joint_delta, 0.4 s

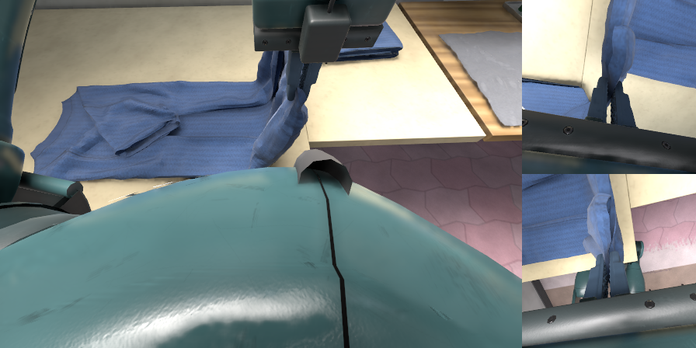R joints 126 16 -95 112 -63 81 79, 323 13 966, 12 3 -99, 26 -97 0, 5. L joints 107 16 -88 71 -77 101 -109, 517 61 965, 0 0 -100, -25 97 0, 7. Torso joints 246. Base. Head 12 62. Camera 92 13 1155, 46 10 -88, 21 -98 0

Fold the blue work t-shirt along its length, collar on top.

R501499500500500501501495 L500501500501500500501499 B487548500 E500499
